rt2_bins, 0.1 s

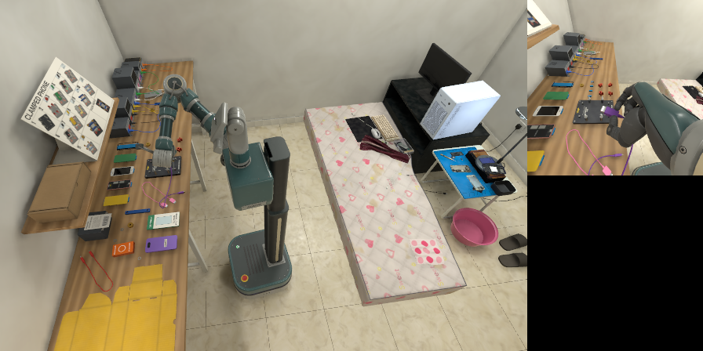R 400 -289 273, 43 -29 -85, -46 -89 7, 4, tips 18 34 107, 18 60 108, 6 45 62, -11 44 55, -22 42 50. Base. Camera 137 699 1305, -15 -58 -80, -97 25 -1

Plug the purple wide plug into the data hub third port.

0 132 129 140 128 126 154 255 128 128 128 128 128 128 128 128 128 128 128 128 128 128 128 128 128 128
